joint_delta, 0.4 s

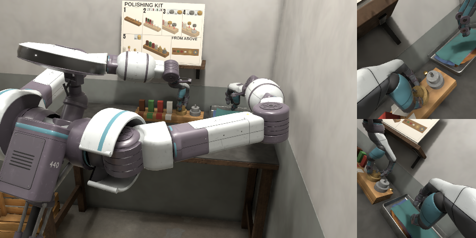R joints -46 126 77 75 125 -30 -37, 972 -331 923, 32 20 -92, 72 58 38, 25, tips 21 35 153, 30 80 155, 5 81 154. L joints 136 16 -103 77 67 -66 70, 930 -74 884, 0 0 -100, -100 -1 0, 32, tips 21 -30 153, 30 -83 154, 5 -82 154. Torso joints 277. Base. Camera -619 -655 1582, 84 33 -43, 37 -93 3

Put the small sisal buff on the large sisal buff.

Rt500500500m501501500 L500500500500500500500506t500504500i500496500m500496500 B500500500
